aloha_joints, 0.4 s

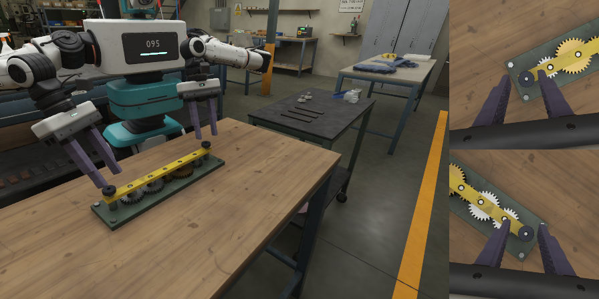R joints 51 76 -46 118 -96 73 2, 465 -304 111, 36 26 -90, 59 -81 0, 46. L joints 80 19 -78 115 -112 100 82, 420 19 110, 29 -4 -95, -15 -99 0, 46. Torso joints 377. Base. Camera 1001 -416 443, -66 58 -48, 66 76 2
[1.405, 0.336, -1.358, 2.006, -1.955, 1.748, 1.433, 0.36, 0.897, 1.328, -0.810, 2.057, -1.669, 1.271, 0.030, 0.36, 0.377, 0.000, 0.000, 0.000]

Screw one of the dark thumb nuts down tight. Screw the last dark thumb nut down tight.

[1.516, 0.288, -1.396, 1.810, -1.706, 1.738, 1.584, 0.36, 1.047, 1.177, -0.852, 1.830, -1.506, 1.546, -0.579, 0.36, 0.379, 0.000, 0.000, 0.000]
